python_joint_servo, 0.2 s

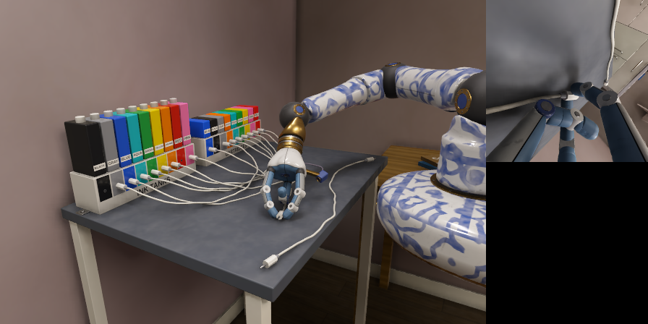R joints 53 88 78 119 -52 49 -64, 389 201 9, -25 68 -69, -24 64 73, 22, tips 0 28 101, 12 7 148, -12 7 148. Torso joints 531. Base. Camera 36 803 352, 57 -76 -31, -81 -59 -4
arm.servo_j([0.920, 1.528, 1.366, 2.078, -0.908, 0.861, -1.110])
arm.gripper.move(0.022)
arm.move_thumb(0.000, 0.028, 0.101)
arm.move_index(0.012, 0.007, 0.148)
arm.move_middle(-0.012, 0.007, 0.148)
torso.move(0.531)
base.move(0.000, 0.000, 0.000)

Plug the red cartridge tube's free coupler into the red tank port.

arm.servo_j([0.924, 1.503, 1.384, 2.089, -0.893, 0.858, -1.081])
arm.gripper.move(0.005)
arm.move_thumb(0.000, 0.028, 0.102)
arm.move_index(0.001, -0.001, 0.143)
arm.move_middle(-0.002, 0.001, 0.143)
